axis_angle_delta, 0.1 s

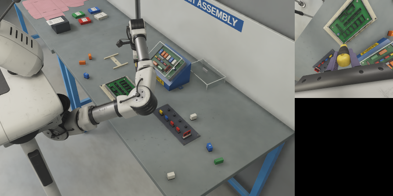R 688 110 201, 0 0 -100, 49 87 0, 31. Base. Camera 111 -853 1044, 40 62 -68, 83 -55 -1

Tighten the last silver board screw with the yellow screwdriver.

position: 0.0 0.0 -0.2; rotation: 0.00 0.00 1.00 30.0; gripper: 2.2
base: 0.0 0.0 0.0
